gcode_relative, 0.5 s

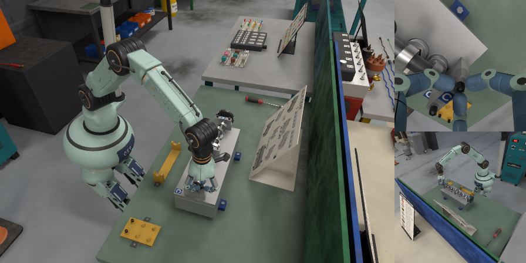R 524 -227 176, 0 0 -100, 22 -98 0, 16, tips 0 -16 132, 14 8 132, -14 8 132. Base. Camera 714 -770 945, -26 70 -66, 94 33 -2

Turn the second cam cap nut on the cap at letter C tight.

G91 G1 X0.0 Y0.0 Z0.0 A-0.1 B-0.1 C63.4 S15.7
